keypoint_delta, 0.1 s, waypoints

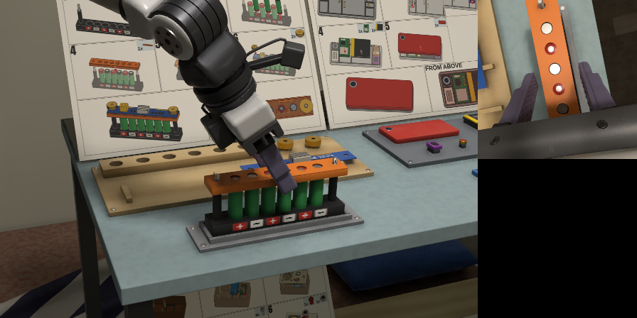R 51 360 760, 46 87 17, 34 0 -94, 50. Base. Camera 438, 1 41 91, 100 -1 0

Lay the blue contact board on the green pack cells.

R500483500503500488497500512 B500500500
